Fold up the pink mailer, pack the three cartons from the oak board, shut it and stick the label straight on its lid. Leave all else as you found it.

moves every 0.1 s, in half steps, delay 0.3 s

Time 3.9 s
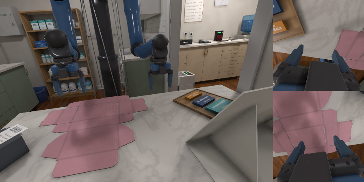C524 R419559391500600500401500483094e394525463 L523573423500600500401500483094e495530497

R497510520500518498460 L463504490505482507472
R499522540498540498460 L425510475511464516500
R499532555498552498460 L400514465516452523500
R500538561498560498460 L383516460518442525500
R501540567496564497473 L374516454520438528500
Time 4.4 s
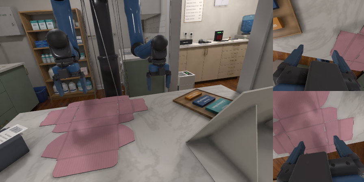C524 R419561394501600500400501494094e394526464 L518574421496600503404497474094e495530495

R499538567496564497500 L372516454519438530500
R497538566499564496500 L374516453517438529500
R499538567499566496500 L374514451517436529500
R499538567497566495500 L374514451519436530500
R499538567497564495500 L374514451519438530500
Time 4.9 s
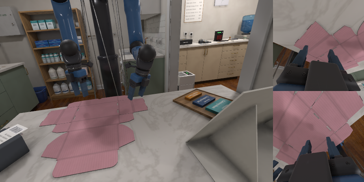C524 R419572411502600496414503550050e388531483 L485579409467594510435486426066e494527484

R499538565499564496500 L377514449518438527500
R498536560498562498500 L383514450518440527500
R497530552498552498500 L400510457514448525500
R497524542498540498500 L424508467511460518500
R500514524500522498500 L459504481504476511500
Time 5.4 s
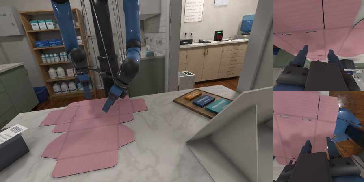C524 R419582430502600493460507591050e379531502 L450583395441581499491493401066e489524476

hold
L500500498
R500500500500500500500 L502498498500500500500
hold
hold
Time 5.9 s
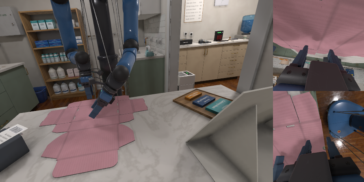C524 R418587437501600492484509598050e374530508 L436585390434574489517500401066e485523473

R500512498 L500516500
R503524496 L500530500
R503526494 L500530502
R503522496 L502526502
R502514498 L502516502
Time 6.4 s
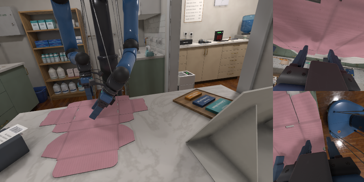C524 R419589437501600492484508598050e374530508 L436587389434574489517500401066e485522473

hold
hold
hold
hold
hold
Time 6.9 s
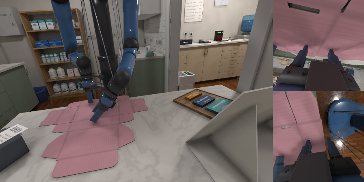C524 R419593436501600491484509598050e374530507 L436591389433574489517500401066e485522471

hold
R500500498
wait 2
R503500484 L502514500
R502500474 L502520500
R502498478
R503488480
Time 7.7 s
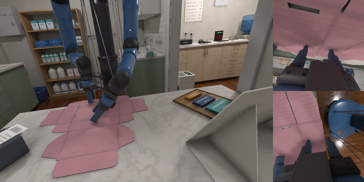C524 R419593435501600491484509598050e375530506 L436591389433574489517500401066e485521471

R504466476
R504452478
R499482508
R494520534
R495540528
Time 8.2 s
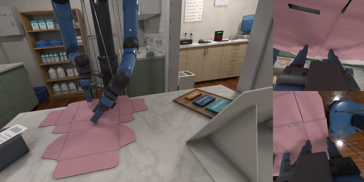C524 R420588431501600491484509598050e377530504 L437591389433573488517500401066e485521470

R499538506
R503522484
R505504472
R504494478
R502488486
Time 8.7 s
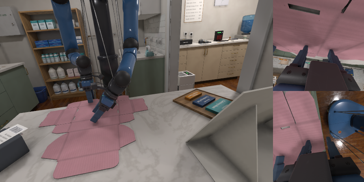C524 R419593436501600491484509598050e375530507 L437591389433573488517500401066e485521470

R502482486
R503474484
R503468480
R504464476
R507460469
